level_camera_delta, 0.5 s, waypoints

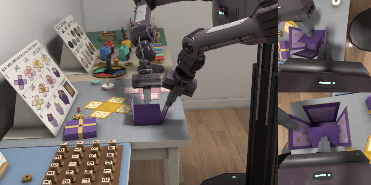R 0 523 1173, -2 83 -55, -100 0 5, 0. L 80 492 1123, -35 87 36, 92 39 -5, 0. Base. Camera 568, -2 37 93, 100 6 0

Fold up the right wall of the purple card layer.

R500525481497500500500 L500500500500500500500 B500500500
